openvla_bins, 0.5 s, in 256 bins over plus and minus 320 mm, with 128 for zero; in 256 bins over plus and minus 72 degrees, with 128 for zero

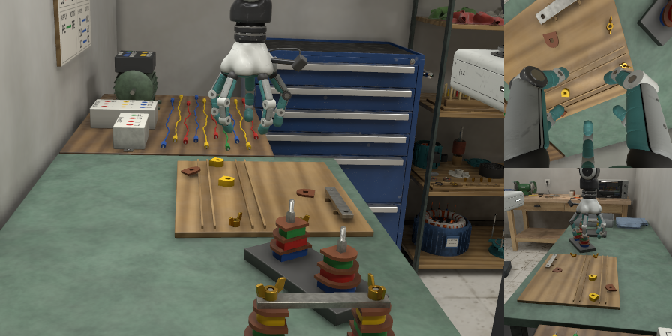R -9 -91 1168, -3 95 30, -96 5 -26, 94, tips 0 -60 147, 49 -16 147, 31 43 147, -31 42 147, -49 -16 147. Base. Camera 451, 4 -95 -31

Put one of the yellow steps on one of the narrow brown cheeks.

116 145 172 127 143 133 98 128 135 128 124 129 128 125 124 128 131 124 128 132 130 128 128 128 128
